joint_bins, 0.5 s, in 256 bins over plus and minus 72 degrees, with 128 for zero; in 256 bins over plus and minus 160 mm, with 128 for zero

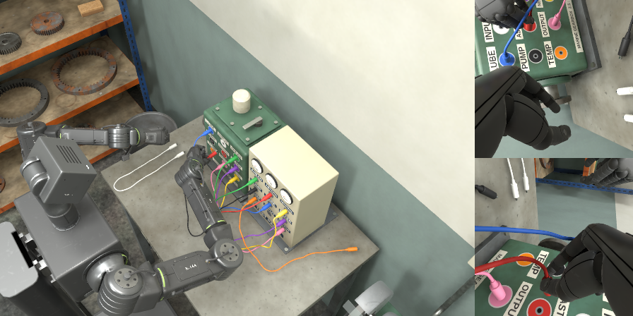R joints 61 11 -79 95 22 -50 -16, 546 144 150, 78 1 -63, -2 100 0, 0, tips 11 30 105, 14 46 106, 6 37 56, -8 35 50, -18 34 46. L joints -4 67 -11 135 19 -57 -6, 470 318 156, 53 51 -67, -69 72 0, 9, tips 12 -24 104, 13 -55 105, 5 -36 62, -8 -34 56, -18 -33 50. Torso joints 791. Base. Camera 73 -689 1464, 35 47 -81, 80 -60 -1

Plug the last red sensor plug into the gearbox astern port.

128 129 128 129 128 128 128 0 128 128 128 128 128 128 128 127 129 128 128 129 128 128 128 128 128 128 128 128 128 128 30 128 128 128 128 128 128 128 128 128 128 128 128 128 128 128 128 128 128 128
